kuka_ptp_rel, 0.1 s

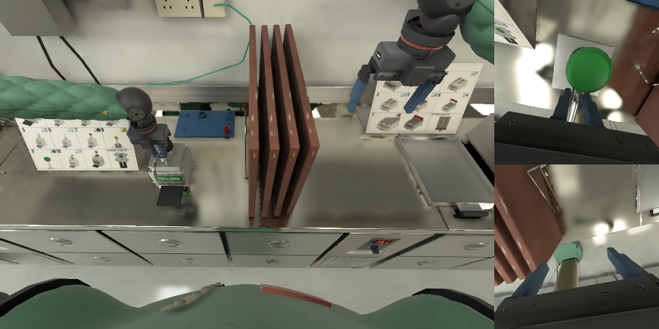R joints 65 60 -46 138 98 -114 75, 509 -269 1345, 0 0 -100, 0 -100 0, 110. L joints 99 62 -123 125 -102 67 -115, 593 310 1058, 0 0 -100, 1 -100 0, 23. Torso joints 902. Base. Camera 134 2 1651, 58 1 -82, 2 -100 0

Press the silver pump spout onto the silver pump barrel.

R: PTP_REL {A1 0.00, A2 0.06, A3 0.04, A4 0.13, A5 0.06, A6 0.02, A7 0.08}
L: PTP_REL {A1 0.02, A2 0.10, A3 -0.01, A4 0.17, A5 -0.21, A6 0.00, A7 0.15}
L: GRIP(32.2)
